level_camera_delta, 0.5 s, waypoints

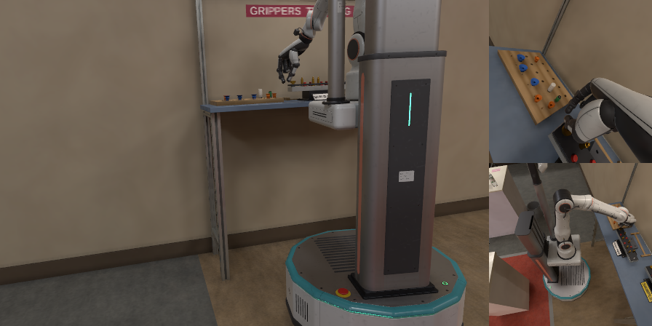R 218 -22 1784, -3 100 3, -67 -4 74, 0, tips 24 65 169, 30 93 178, 7 57 91, -14 53 84, -30 53 77. Base. Camera 934, -1 21 98, 100 5 0

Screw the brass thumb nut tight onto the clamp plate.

R526502480500500500500t507497500i500499500m500500500r500500500l501500500 B500500500
